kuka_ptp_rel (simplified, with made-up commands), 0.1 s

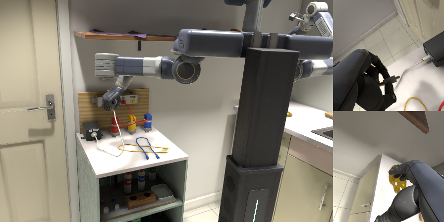R joints 93 100 -42 91 100 -100 7, 373 -438 538, 0 0 -100, 100 0 0, 96, tips 15 -12 123, 21 106 124, 4 106 125, -13 107 122, -28 104 102. L joints 68 87 -101 87 62 -93 128, 460 468 207, 12 -11 -99, 25 -96 14, 0, tips 18 -36 105, 19 -58 107, 6 -45 63, -10 -42 56, -22 -42 51. Torso joints 711. Base. Camera -857 519 640, 92 -24 -31, -23 -97 6

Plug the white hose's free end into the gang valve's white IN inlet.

R: PTP_REL {A1 0.06, A2 -0.11, A3 -0.01, A4 0.14, A5 -0.03, A6 0.04, A7 0.02}
L: PTP_REL {A1 -1.12, A2 -1.56, A3 1.08, A4 -3.68, A5 -0.71, A6 3.19, A7 -0.76}
L: GRIP(0.0)
